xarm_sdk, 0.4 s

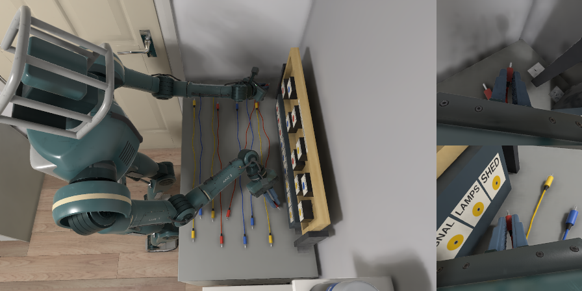R 574 -192 33, 38 -70 -61, -88 -47 -1, 11. L 659 326 39, 67 45 -60, 55 -83 0, 11. Base. Camera 342 -460 1173, 5 43 -90, 98 -17 -3
right.set_servo_cartesian([574.2, -191.8, 32.6, -178.9, -52.3, -62.9])
right.set_gripper_position(84)
left.set_servo_cartesian([659.5, 326.1, 39.0, -179.7, -53.5, 33.3])
left.set_gripper_position(84)
base.move(0.0, 0.0, 0.0)

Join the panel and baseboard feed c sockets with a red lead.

right.set_servo_cartesian([552.1, -163.8, 89.9, -179.3, -52.6, -47.1])
right.set_gripper_position(3)
left.set_servo_cartesian([615.5, 285.4, 107.0, -179.7, -53.2, 22.8])
left.set_gripper_position(9)
